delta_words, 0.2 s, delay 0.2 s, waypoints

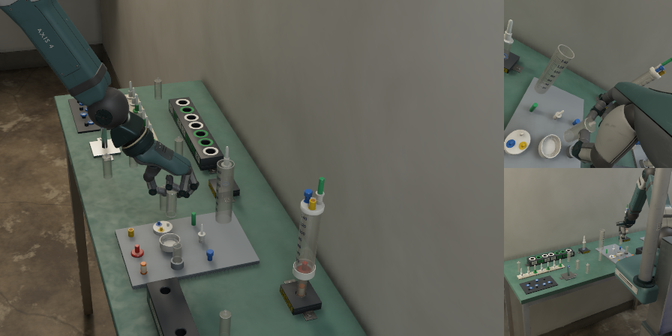R -115 837 1127, 0 100 0, 100 0 -5, 8, tips 18 31 106, 18 62 108, 6 45 63. Base. Camera 980, 3 56 83, 100 -6 0

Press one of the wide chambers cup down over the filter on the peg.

R left 48 up 13 away 93 ccw 9 close 8t499504498i501493497m500500500
